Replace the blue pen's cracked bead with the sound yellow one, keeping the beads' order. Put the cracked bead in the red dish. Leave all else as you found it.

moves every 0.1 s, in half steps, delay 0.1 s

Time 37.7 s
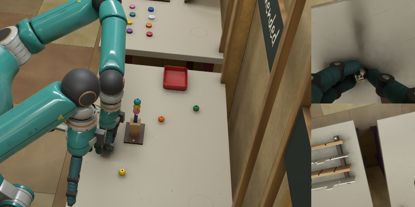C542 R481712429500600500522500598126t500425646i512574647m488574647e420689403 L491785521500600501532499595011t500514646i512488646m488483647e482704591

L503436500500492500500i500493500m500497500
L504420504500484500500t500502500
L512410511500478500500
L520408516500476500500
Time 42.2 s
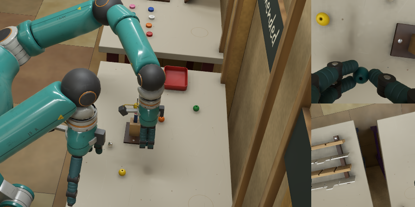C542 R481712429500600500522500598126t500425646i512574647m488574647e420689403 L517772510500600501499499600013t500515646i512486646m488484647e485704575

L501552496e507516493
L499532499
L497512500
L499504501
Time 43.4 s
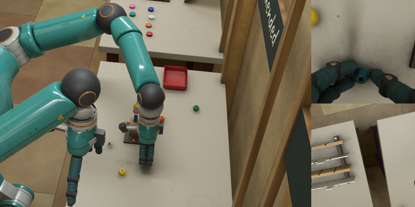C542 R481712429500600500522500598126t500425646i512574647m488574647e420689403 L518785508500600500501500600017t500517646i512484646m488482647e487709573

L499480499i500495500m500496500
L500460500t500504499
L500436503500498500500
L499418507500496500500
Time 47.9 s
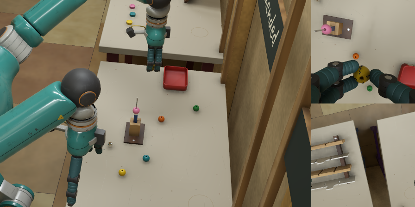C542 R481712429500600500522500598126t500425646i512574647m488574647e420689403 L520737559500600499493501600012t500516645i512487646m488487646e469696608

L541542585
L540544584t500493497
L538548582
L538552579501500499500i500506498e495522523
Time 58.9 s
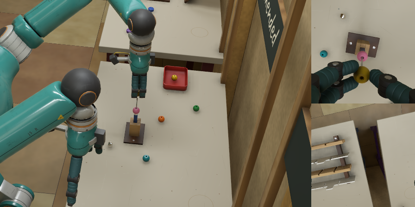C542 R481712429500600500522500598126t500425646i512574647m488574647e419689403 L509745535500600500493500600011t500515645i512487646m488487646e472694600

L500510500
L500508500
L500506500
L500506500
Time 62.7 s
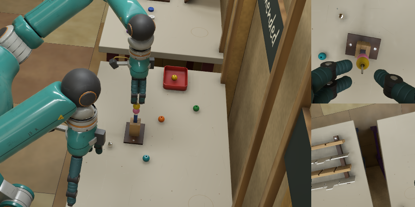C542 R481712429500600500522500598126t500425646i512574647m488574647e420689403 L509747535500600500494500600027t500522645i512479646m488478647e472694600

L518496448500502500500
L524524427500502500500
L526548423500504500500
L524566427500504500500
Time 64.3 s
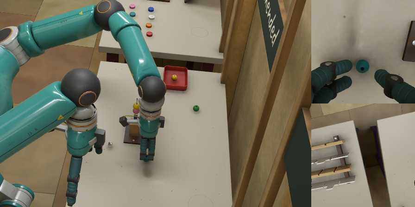C542 R481712429500600500522500598126t500425646i512574647m488574647e420689403 L518778508500600500500500600027t500523645i512478646m488478647e485706573

L501534501
L500524500
L500512500
L500504500
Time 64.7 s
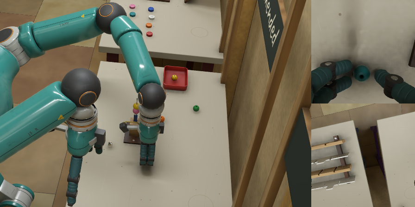C542 R481712429500600500522500598126t500425646i512574647m488574647e420689403 L518784508500600500500500600027t500523645i512478646m488478647e487709573

hold
hold
Lt500496500i500504500m500504500
Lt500495500i500505500m500505500
Lm500505500
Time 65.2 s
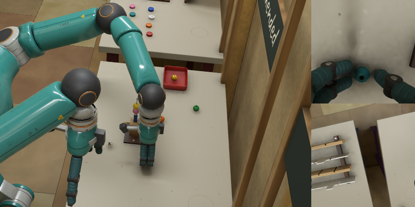C542 R481712429500600500522500598126t500425646i512574647m488574647e420689403 L518785508500600500500500600024t500521645i512480646m488480647e487709573

Lt500495500i500505500m500505500
Lt500495500i500505500m500505500
Li500505500m500505500
Lt500499500i500501500m500501500
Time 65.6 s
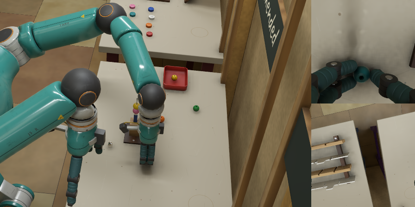C542 R481712429500600500522500598126t500425646i512574647m488574647e420689403 L518785508500600500500500600015t500516646i512485647m488485647e487709573

Lt500497499i500502499m500503499
Lt500493497i500504498m500505498
Lt500491496i500506497m500507497
L500498500
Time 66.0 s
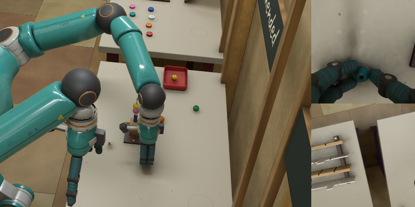C542 R481712429500600500522500598126t500425646i512574647m488574647e420689403 L518785508500600500499500600013t500515645i512486646m488486647e487709573

L500480500t500492497i500507498m500506498
L499458501
L497430506499498499500
L495410514
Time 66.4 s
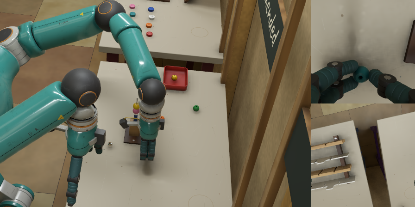C542 R481712429500600500522500598126t500425646i512574647m488574647e420689403 L518779508500600500499500600011t500515645i512486646m488487646e486707573

L491402527500496500500
L486406542501496501500
L482412554501496501500
L478420564500496500500
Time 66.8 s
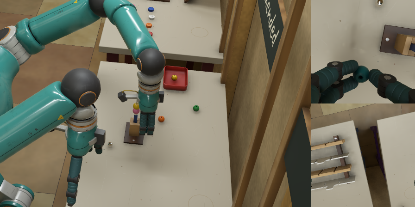C542 R481712429500600500522500598126t500425646i512574647m488574647e420689403 L516758515500600500497500600011t500515645i512486646m488487646e481699580

L474428572500496500500
L474440574501496501500
L478460562e471484552
L485476546501498501500
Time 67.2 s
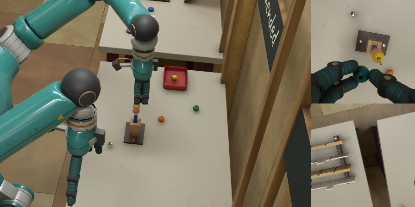C542 R481712429500600500522500598126t500425646i512574647m488574647e420689403 L510743531500600500494500600011t500515645i512486646m488487646e475693593

L491488524
hold
hold
hold
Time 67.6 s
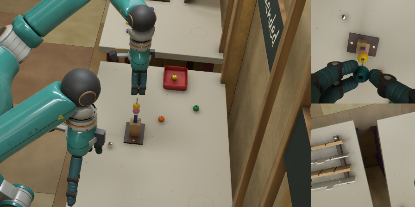C542 R481712429500600500522500598126t500425646i512574647m488574647e419689403 L509741535500600500493500600011t500515645i512486646m488487646e471692599

hold
hold
L501506501
L501510501
L500510503
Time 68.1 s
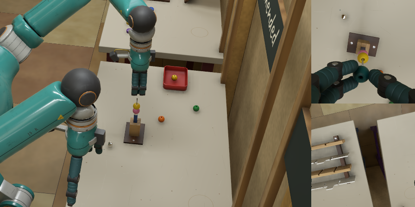C542 R481712429500600500522500598126t500425646i512574647m488574647e419689403 L509742535500600500493500600011t500515645i512486646m488487646e472692599

L500510503
L501512501
L500512500
L500512500
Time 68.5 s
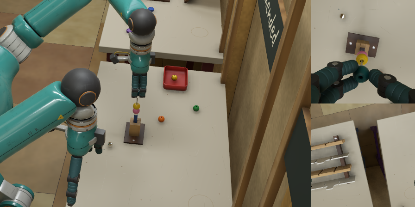C542 R481712429500600500522500598126t500425646i512574647m488574647e419689403 L509744535500600500493500600011t500515645i512486647m488487646e472693599

L500510500
L500508500
L500508500
L500508500
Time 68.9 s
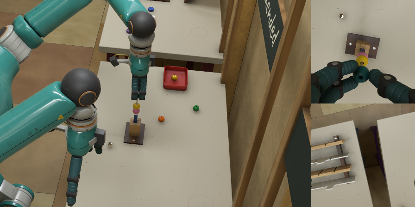C542 R481712429500600500522500598126t500425646i512574647m488574647e419689403 L509746535500600500493500600011t500515645i512486647m488487646e472694600

L500506500
L500506500
L500508500
L500510500
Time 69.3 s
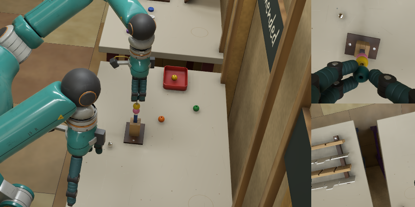C542 R481712429500600500522500598126t500425646i512574647m488574647e419689403 L509748536500600500493500600011t500515645i512486647m488487646e473694600

L500510500
L500510500
L500510500t500493498i500508497
L500512500
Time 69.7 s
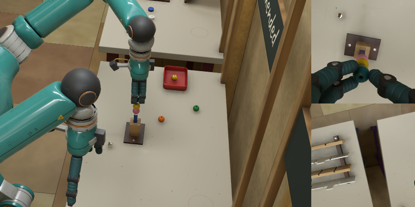C542 R481712429500600500522500598126t500425646i512574647m488574647e419689403 L509750535500600500493500600011t500515645i512486647m488487646e473695600

L500512500
L500510500
L500506500
L500504500
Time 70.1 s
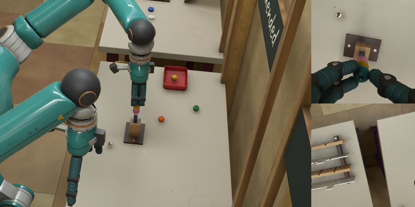C542 R481712429500600500522500598126t500425646i512574647m488574647e419689403 L509753536500600500493500600011t500515645i512486646m488487646e473696601

hold
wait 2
Lt500496498i500504498m500503499
Lt500499500i500501500m500501500
L500498500500502500500t500502500i500498500m500498500
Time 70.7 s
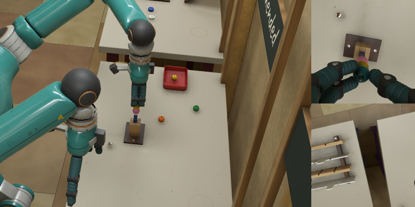C542 R481712429500600500522500598126t500425646i512574647m488574647e419689403 L509753536500600500493500600011t500515645i512486646m488487646e473696601

Lt500503500i500497500m500497500
Lt500504500i500496500m500496500
L500498500t500506500i500493500m500492500
L500482500i500495500m500494500
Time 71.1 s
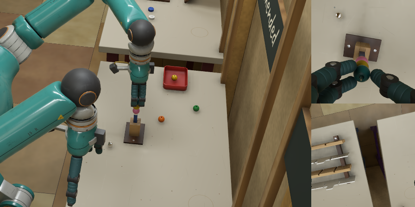C542 R481712429500600500522500598126t500425646i512574647m488574647e419689403 L509753536500600500494500600017t500518646i512483646m488484647e473696601

L499464499
L496460496m500498500
L490468490500504500500
L472490477500510500500
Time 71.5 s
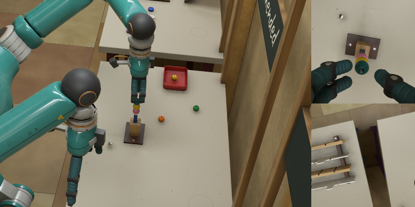C542 R481712429500600500522500598126t500425646i512574647m488574647e419689403 L509747535500600500494500600027t500523646i512479646m488479647e473694600

L455512463500514500500
L446540455500518500500e514512485
L445560454500522500500
L452576461500524500500
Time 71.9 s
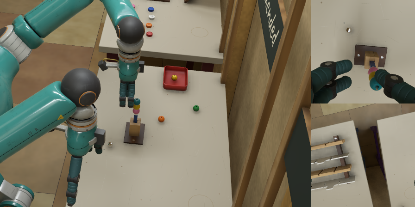C542 R481712429500600500522500598126t500425646i512574647m488574647e420689403 L500749528500600500504500600028t500523646i512479646m488478647e473694597

L464584469499524501500
L474592478499524501500
L483588486500522500500
L491570495500516500500
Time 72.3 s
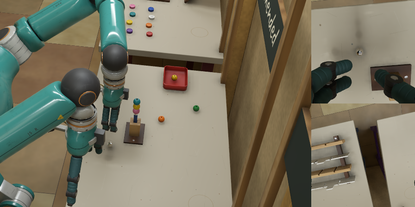C542 R481712429500600500522500598126t500425646i512574647m488574647e420689403 L492767521500600500522500598028t500523646i512479646m488478647e478699593

L497548497499512501500
L500526500
hold
hold
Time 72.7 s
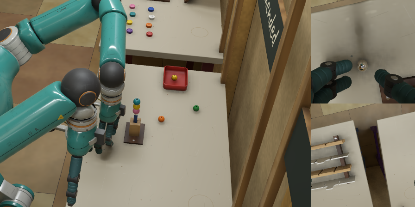C542 R481712429500600500522500598126t500425646i512574647m488574647e420689403 L491778520500600500531500595028t500523646i512479646m488478647e481704592

hold
L501516501
L503530500e504506496
L501532501
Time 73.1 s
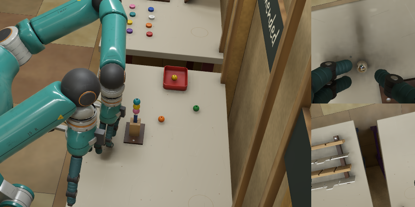C542 R481712429500600500522500598126t500425646i512574647m488574647e420689403 L491780520500600500531500595028t500523646i512479646m488478647e482705592

L500524500
L500514500
hold
hold
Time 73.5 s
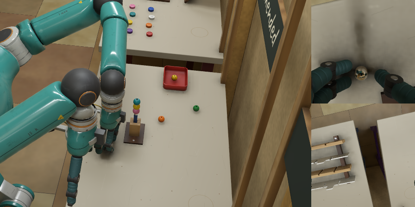C542 R481712429500600500522500598126t500425646i512574647m488574647e420689403 L491785520500600500531500595028t500523646i512479646m488478647e482706591

Lt500495500i500504500m500504500
Li500505500m500505500
Lt500495500m500505500
Lt500495500i500505500m500505500
Lt500495500i500505500m500505500
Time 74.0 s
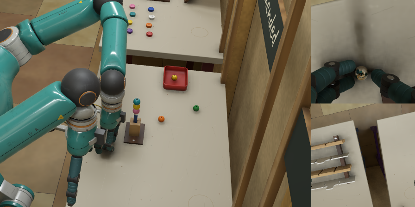C542 R481712429500600500522500598126t500425646i512574647m488574647e420689403 L491785520500600500531500595018t500518646i512483646m488483647e482706591

Lt500495500i500505500m500505500
Lt500495500i500505500m500505500
Lt500495500i500505500m500505500
Lt500500499i500500499m500505500
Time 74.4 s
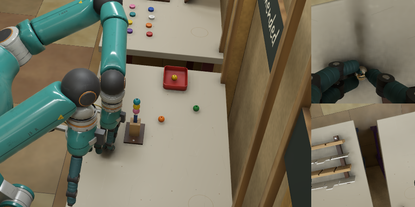C542 R481712429500600500522500598126t500425646i512574647m488574647e420689403 L491784520500600500531500595008t500513646i512487647m488488647e482706591

Lt500498499i500502499m500501499
Lt500495498i500504499m500502499
Lt500491497i500506498m500504498
L500498500t500492497
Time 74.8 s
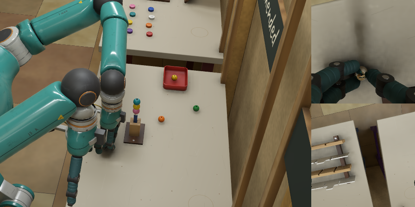C542 R481712429500600500522500598126t500425646i512574647m488574647e420689403 L491784520500600500531500595007t500512646i512488647m488489647e482706591

L500482500500498500500
L500462500500494500500t500494498
L503436503500486500500
L509416505501478499500
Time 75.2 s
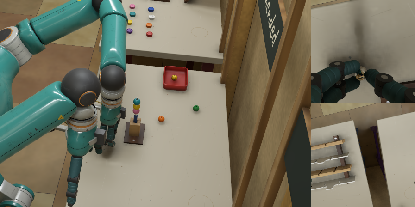C542 R481712429500600500522500598126t500425646i512574647m488574647e420689403 L491779520500600500528500596006t500511645i512488647m488489647e482705592

L517406514501474499500
L523406519500474500500
L533408526500474500500e476470516
L541414533500472500500e476472516
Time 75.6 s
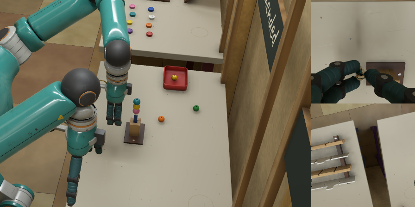C542 R481712429500600500522500598126t500425646i512574647m488574647e420689403 L495759524500600500509500600006t500511646i512488647m488489647e477698595

L547426538500472500500
L552436541500474500500
L545454537500480500500
L533472526500488500500
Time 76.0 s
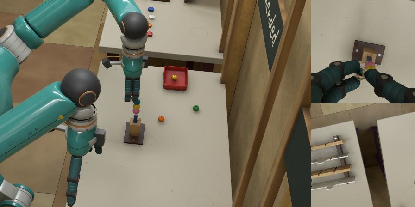C542 R481712429500600500522500598126t500425646i512574647m488574647e420689403 L505743532500600499489501599006t500511646i512488647m488489647e473694598

L517486514501494499500
hold
hold
hold
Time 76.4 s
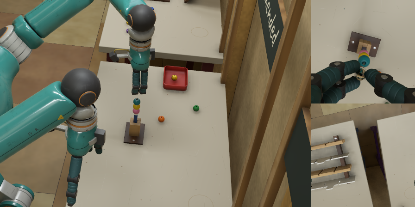C542 R481712429500600500522500598126t500425646i512574647m488574647e420689403 L509741535500600500485500599006t500511646i512488647m488489647e473694599

L500504500
L501508501
L500510503
L499510504
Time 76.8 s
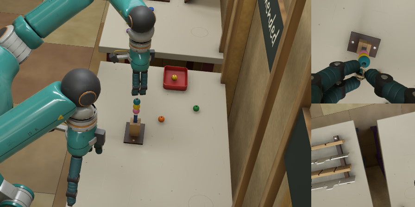C542 R481712429500600500522500598126t500425646i512574647m488574647e420689403 L509742535500600500485500599006t500511646i512488647m488489647e473694599

L502510504
L502512504
L500512503
L500510500
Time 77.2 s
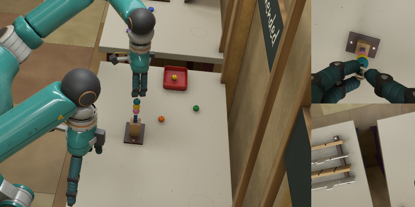C542 R481712429500600500522500598126t500425646i512574647m488574647e420689403 L509744536500600500485500599006t500511646i512488647m488489647e473695600

L500510500
L500510500
L500508500
L500506500
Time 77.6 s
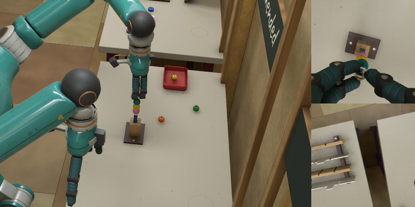C542 R481712429500600500522500598126t500425646i512574647m488574647e420689403 L509746536500600500485500599006t500511646i512488647m488489647e473696601

L500506500
L500506500
L500506500
L500506500
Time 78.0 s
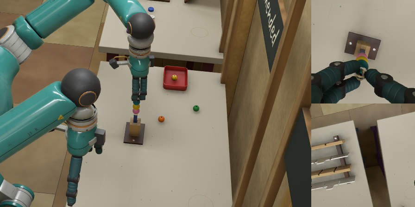C542 R481712429500600500522500598126t500425646i512574647m488574647e420689403 L509748536500600500485500599005t500511646i512488647m488489647e473696601

L500506500m500505497
L500500500
Lt500493497m500505498
hold
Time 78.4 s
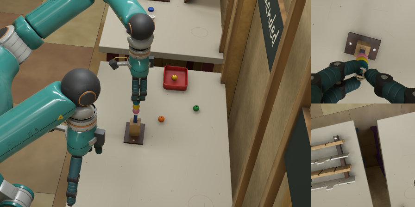C542 R481712429500600500522500598126t500425646i512574647m488574647e420689403 L509748536500600500485500599005t500511646i512489646m488489646e474697601

hold
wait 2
L500500500500546500500
L503500500501592501500
L503500500501608501500t500494498
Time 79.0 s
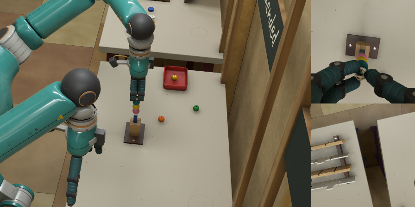C542 R481712429500600500522500598126t500425646i512574647m488574647e420689403 L509748536500600500509500600005t500511645i512488646m488489646e474697601

L503500500500610500500t500494497i500506498e507512501
L501500499500612500500t500493497m500506498
L501500499501612499500t500492497i500507498
L501500496501612499500
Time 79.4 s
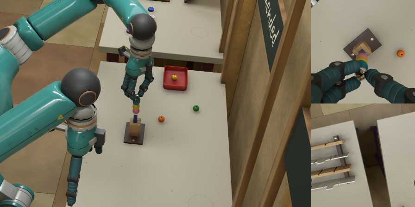C542 R481712429500600500522500598126t500425646i512574647m488574647e420689403 L509748535500600500579500562005t500511645i512488646m488490646e476700601

L501500496500610500500e507512498
L500502497500610500500
L500502497500612500500
L500500497501612499500e507512498
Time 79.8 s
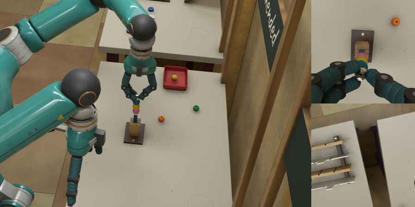C542 R481712429500600500522500598126t500425646i512574647m488574647e420689403 L509748535500600500599500484005t500511646i512489647m488490646e478704601

L499500499501612499500
L497502497500612500500
L497502497500612500500e506512500
L497500500500612500500
